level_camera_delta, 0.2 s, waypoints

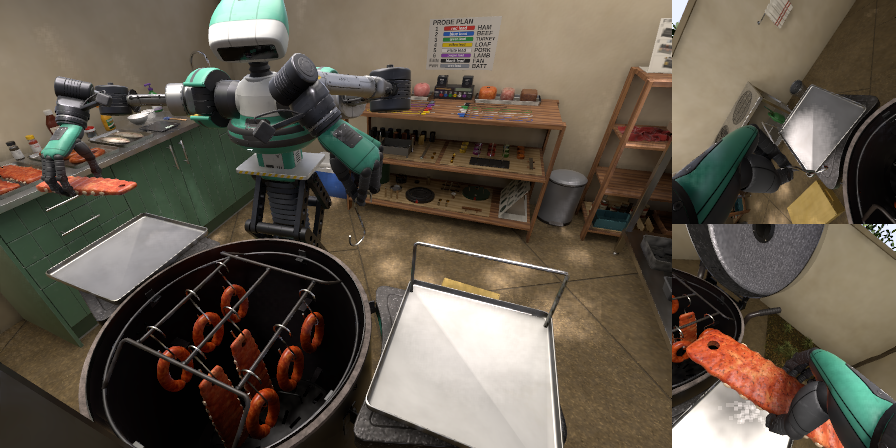R -633 339 731, 9 99 -4, -28 -2 -96, 62, tips 15 11 125, 21 88 125, 4 88 125, -12 88 122, -28 87 109. L 23 301 521, 10 97 21, -81 -4 58, 0, tips 14 -41 125, 17 -51 126, 7 -44 67, -10 -42 60, -22 -40 54. Base. Camera 1566, -3 56 83, 100 6 0

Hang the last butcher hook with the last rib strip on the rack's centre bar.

R534469463498496496485t500535492i499479498m501490499r501495500l499497501 L450475505495514507500t502491497i502509497m500500499r500500500l501500499 B500500500
